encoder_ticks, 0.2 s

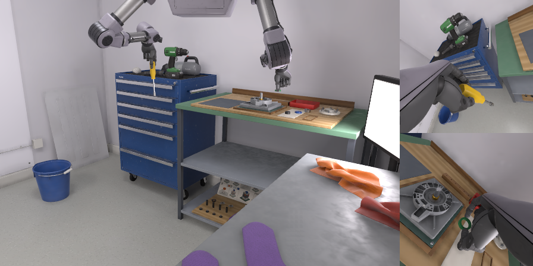R joints -31 18 120 -2 -55 30, 319 -361 974, 0 0 -100, 97 -25 0, 13, tips 15 27 109, 23 66 110, 5 44 72, -11 40 65, -27 38 58. L joints -36 40 139 7 -67 43, 321 361 1088, 0 0 -100, -98 -18 0, 20, tips 15 -27 124, 22 -63 125, 5 -62 125, -12 -43 56, -28 -40 50. Torso joints 663. Base. Camera -1446 -301 1243, 94 20 -29, 21 -98 1
1698,2257,3416,2030,1423,2385,13,15,27,109,23,66,110,5,44,72,-11,40,65,-27,38,58,1644,2504,3633,2129,1283,2541,20,15,-27,124,22,-63,125,5,-62,125,-12,-43,56,-28,-40,50,663,0,0,2048

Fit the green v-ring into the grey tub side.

1803,2123,3377,1976,1364,2287,12,15,27,108,23,65,109,5,44,73,-11,40,65,-27,38,58,1644,2508,3633,2132,1284,2544,6,20,-65,107,20,-40,115,5,-46,117,-12,-43,56,-28,-40,50,663,0,0,2048
